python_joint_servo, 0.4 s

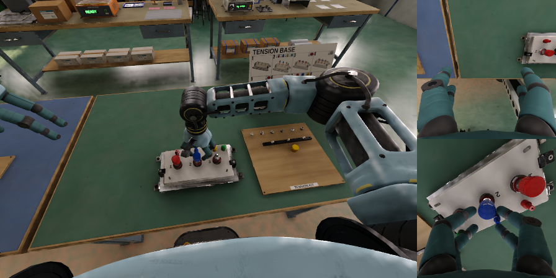R joints 91 21 -99 103 -92 81 -159, 407 -12 96, 0 0 -100, 47 88 0, 32, tips 18 -24 131, 19 24 131, -19 24 131, -19 -24 131. L joints 108 80 -79 112 -75 116 -53, 378 362 310, 0 0 -100, 0 -100 0, 112, tips 19 66 131, 19 -66 131, -19 -66 131, -19 66 131. Torso joints 685. Base. Camera 125 -8 567, 57 -8 -82, -13 -99 0
right.servo_j([1.582, 0.359, -1.728, 1.798, -1.599, 1.422, -2.780])
right.gripper.move(0.032)
right.move_thumb(0.018, -0.024, 0.131)
right.move_index(0.019, 0.024, 0.131)
right.move_middle(-0.019, 0.024, 0.131)
right.move_ring(-0.019, -0.024, 0.131)
left.servo_j([1.888, 1.388, -1.371, 1.961, -1.305, 2.016, -0.931])
left.gripper.move(0.112)
left.move_thumb(0.019, 0.066, 0.131)
left.move_index(0.019, -0.066, 0.131)
left.move_middle(-0.019, -0.066, 0.131)
left.move_ring(-0.019, 0.066, 0.131)
torso.move(0.685)
base.move(0.000, 0.000, 0.000)

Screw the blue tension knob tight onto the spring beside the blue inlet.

right.servo_j([1.582, 0.360, -1.728, 1.799, -1.599, 1.422, -2.777])
right.gripper.move(0.024)
right.move_thumb(0.018, -0.020, 0.132)
right.move_index(0.019, 0.021, 0.131)
right.move_middle(-0.019, 0.020, 0.131)
right.move_ring(-0.019, -0.020, 0.131)
